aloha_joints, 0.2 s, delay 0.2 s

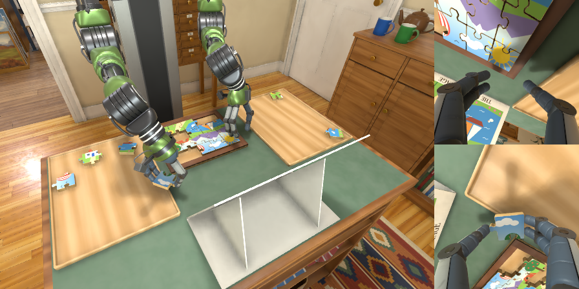R joints 2 16 77 27 -64 134, 613 -191 53, 0 0 -100, -78 -63 0, 55, tips 0 -36 145, 12 36 147, -12 36 147. L joints -22 8 90 -32 -103 -47, 538 102 63, 38 -10 -92, -30 93 -22, 56, tips 0 37 145, 12 -36 146, -12 -36 146. Torso joints 698. Base. Camera 1061 -284 585, -64 36 -68, 48 88 2
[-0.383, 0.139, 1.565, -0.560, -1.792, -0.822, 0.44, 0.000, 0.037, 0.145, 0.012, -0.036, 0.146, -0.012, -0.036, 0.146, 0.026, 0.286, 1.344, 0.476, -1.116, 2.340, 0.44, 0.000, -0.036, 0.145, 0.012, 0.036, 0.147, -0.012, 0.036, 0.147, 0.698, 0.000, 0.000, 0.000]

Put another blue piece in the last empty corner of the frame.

[-0.122, 0.160, 1.570, -0.166, -1.877, -0.206, 0.44, 0.000, 0.037, 0.145, 0.012, -0.036, 0.147, -0.012, -0.036, 0.146, 0.012, 0.261, 1.380, 0.562, -1.227, 2.169, 0.32, 0.000, -0.031, 0.145, 0.012, 0.032, 0.146, -0.012, 0.032, 0.146, 0.698, 0.000, 0.000, 0.000]
